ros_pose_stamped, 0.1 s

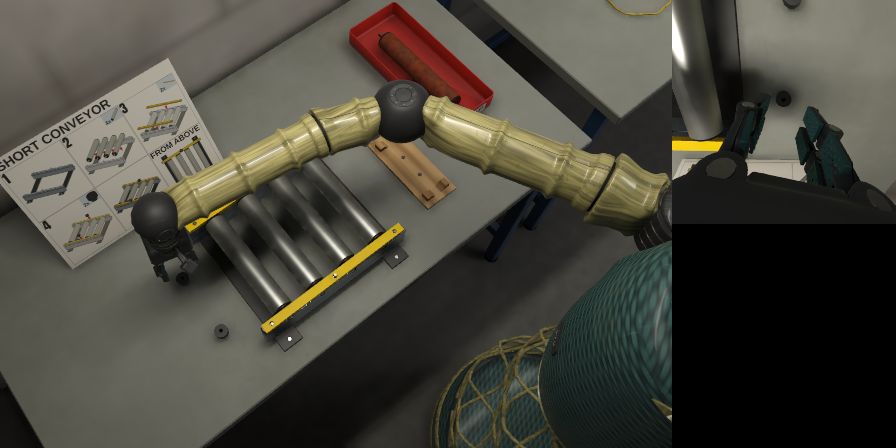R 944 68 112, 9 3 -100, 68 73 8, 46. Base. Camera 457 398 1371, 15 -38 -91, -94 -35 -1
pose: {position: {x: 0.9438, y: 0.0683, z: 0.1123}, orientation: {x: 0.368, y: 0.929, z: 0.028, w: 0.036}}
gripper: {position: 0.0458}
base: {forward: 0.0000, left: 0.0000, turn_left: 0.000}

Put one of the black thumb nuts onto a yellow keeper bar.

pose: {position: {x: 0.9442, y: 0.0718, z: 0.0838}, orientation: {x: 0.305, y: 0.952, z: 0.009, w: 0.007}}
